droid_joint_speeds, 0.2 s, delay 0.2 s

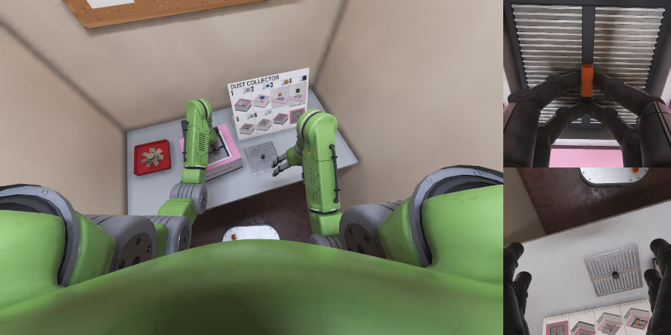R joints -5 -57 90 85 105 165 20, 347 -175 1032, 0 0 -100, 0 100 0, 126, tips 18 -74 147, 18 74 147, -18 74 147, -18 -74 147. L joints -4 10 23 76 127 139 -28, 532 166 908, 0 0 -100, 93 36 0, 9, tips 19 12 147, 18 -13 146, -18 -7 146, -18 7 146. Torso joints 798. Base. Camera 92 -3 1622, 41 -2 -91, -5 -100 0

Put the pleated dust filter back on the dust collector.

[0.00, 0.00, 0.00, 0.00, 0.00, 0.00, 0.00, 0.00, 0.000, 0.000, 0.000, 0.000, 0.000, 0.000, 0.000, 0.000, 0.000, 0.000, 0.000, 0.000, 0.00, 0.00, 0.00, 0.00, 0.00, 0.00, 0.00, 0.82, 0.000, 0.029, 0.000, 0.000, -0.029, 0.000, 0.000, -0.039, 0.000, 0.000, 0.039, 0.000, 0.000, 0.000, 0.000, 0.00]
